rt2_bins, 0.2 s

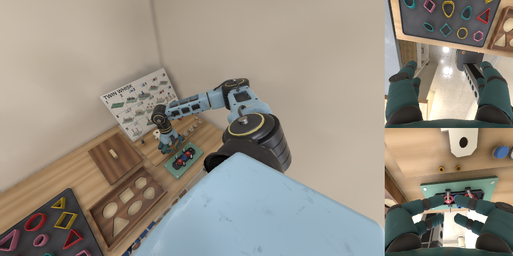R 373 -303 84, -22 6 -97, -26 -97 0, 14, tips 18 -14 107, 19 16 107, -19 16 106, -19 -16 106. L 327 363 288, 0 0 -100, 0 -100 0, 112, tips 19 66 131, 19 -66 131, -19 -66 131, -19 66 131. Base. Head -56 51. Camera 95 -63 688, 35 -53 -77, -83 -56 0

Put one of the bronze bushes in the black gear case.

0 137 135 122 128 127 99 236 128 128 128 128 127 128 128 127 128 128 128 128 128 128 128 128 128 128 0 128 128 128 128 128 128 128 128 128 128 128 128 128 128 128 128 128
